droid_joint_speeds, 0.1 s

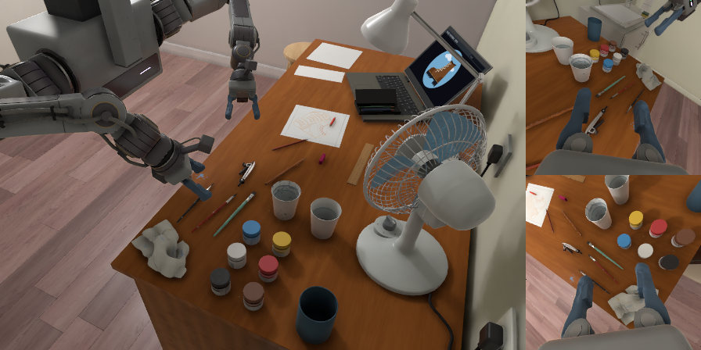R joints 130 57 55 119 46 -13 116, 409 -178 217, 33 45 -83, 67 -73 -13, 60. L joints 120 69 39 136 4 2 83, 353 109 194, 42 -79 -45, -88 -48 2, 60. Torso joints 431. Base. Camera 759 -624 749, -31 66 -68, 90 43 1

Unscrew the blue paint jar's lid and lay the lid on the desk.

[-0.56, -1.13, -0.05, -1.24, 0.05, -0.40, 0.25, 0.17, -1.59, -0.97, 0.29, -0.18, -1.85, 1.20, -1.24, 0.17, 0.000, 0.000, 0.000, 0.00]
